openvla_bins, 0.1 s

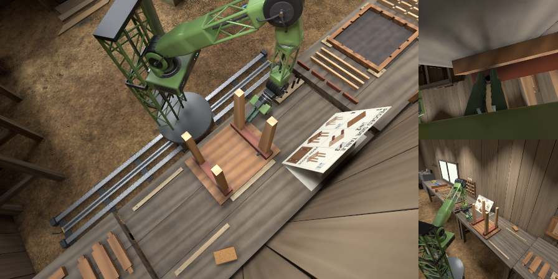R 211 -102 1223, -59 74 33, 64 67 -36, 10. Base. Camera 1157, -13 -37 -92

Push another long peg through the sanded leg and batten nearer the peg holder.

124 132 127 128 128 128 0 128 128 128
